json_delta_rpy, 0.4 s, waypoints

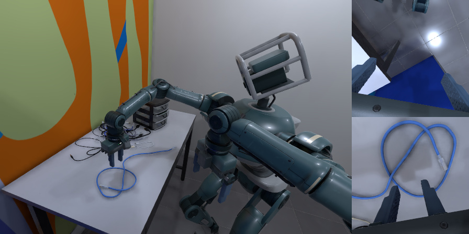R 566 -241 89, 3 -1 -100, 85 52 2, 36. L 368 124 240, 0 0 -100, 0 100 0, 110. Camera 658 380 618, -47 -77 -43, -87 47 10

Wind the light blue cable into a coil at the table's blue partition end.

{"right": {"position": {"x": -140.0, "y": -40.7, "z": 13.7}, "rotation": {"roll": 0.0, "pitch": 1.7, "yaw": -27.2}}, "left": {"position": {"x": 0.0, "y": 0.3, "z": -0.1}}}
